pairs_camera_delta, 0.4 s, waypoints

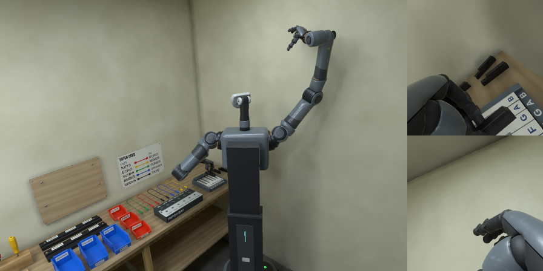R 506 -561 1464, -32 16 93, 20 -95 23, 96, tips 17 -13 122, 29 106 123, 6 107 125, -18 107 121. L 54 298 2070, 12 93 36, -70 33 -63, 5, tips 17 -34 123, 24 -57 124, 6 -55 125, -13 -41 58. Base. Camera 1916, -8 -95 -32

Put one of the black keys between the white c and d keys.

R: position x=+0 y=+0 z=+0 | L: position x=-64 y=+34 z=-12 rotation rx=-0.2 ry=+2.2 rz=+0.5 grip=-5 thumb thumb_x=+2 thumb_y=-17 thumb_z=-6 index index_x=-1 index_y=+9 index_z=-3 middle middle_x=+0 middle_y=+9 middle_z=-4 ring ring_x=+0 ring_y=-1 ring_z=-2
